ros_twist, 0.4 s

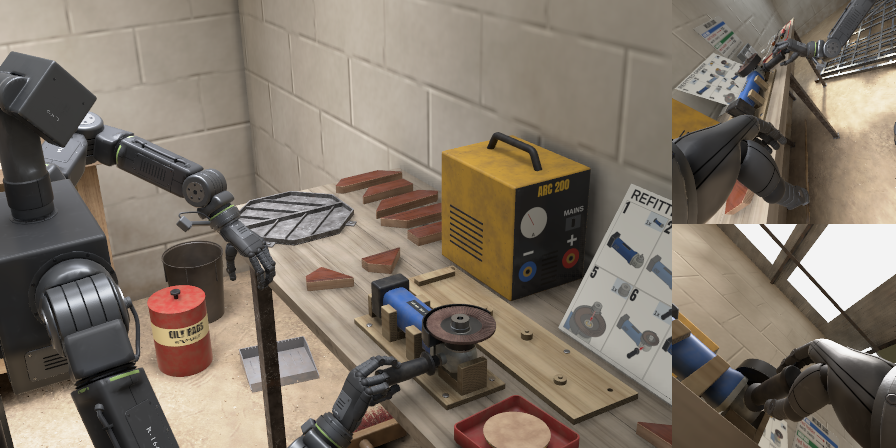R 529 -222 45, 100 0 0, 0 4 100, 34, tips 13 16 105, 20 62 106, 5 62 106, -8 34 55, -18 32 50. L 437 192 64, 0 0 -100, -50 87 0, 62, tips 13 -2 104, 17 -76 105, 3 -77 105, -10 -77 102, -23 -76 91. Base. Camera -49 -1251 856, 39 82 -41, 89 -45 -5

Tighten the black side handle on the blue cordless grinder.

right_twist: {linear: {x: 0.000, y: -0.003, z: 0.002}, angular: {x: -2.04, y: 0.00, z: 0.00}}
right_gripper: {position: 0.034}
right_thumb: {thumb_x: 0.000, thumb_y: 0.000, thumb_z: 0.000}
right_index: {index_x: 0.000, index_y: 0.000, index_z: 0.000}
right_middle: {middle_x: 0.000, middle_y: 0.000, middle_z: 0.000}
right_ring: {ring_x: 0.000, ring_y: 0.000, ring_z: 0.000}
right_little: {little_x: 0.000, little_y: 0.000, little_z: 0.000}
left_twist: {linear: {x: 0.000, y: -0.001, z: 0.000}, angular: {x: 0.00, y: 0.00, z: 0.00}}
left_gripper: {position: 0.062}
left_thumb: {thumb_x: 0.000, thumb_y: 0.000, thumb_z: 0.000}
left_index: {index_x: 0.000, index_y: 0.000, index_z: 0.000}
left_middle: {middle_x: 0.000, middle_y: 0.000, middle_z: 0.000}
left_ring: {ring_x: 0.000, ring_y: 0.000, ring_z: 0.000}
left_little: {little_x: 0.000, little_y: 0.000, little_z: 0.000}
cmd_vel: {linear: {x: 0.000, y: 0.000}, angular: {z: 0.000}}
